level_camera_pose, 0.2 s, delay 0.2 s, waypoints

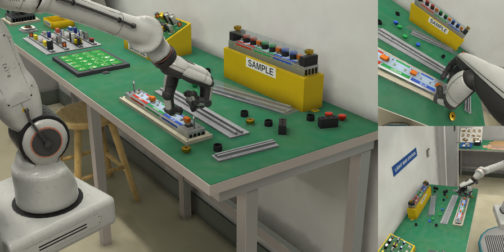R -23 628 1546, -4 100 8, 87 0 50, 10, tips 25 44 155, 25 89 156, 9 62 102, -14 57 94, -31 55 85. Base. Camera 688, -1 39 92, 100 3 0
R494657637496600508587500550010t500500500i500500500m500500500r500500500l500500500 B500500500

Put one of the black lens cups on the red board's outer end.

R493653642497600508587499550016t499496500i499504500m500500502r500500499 B501500500
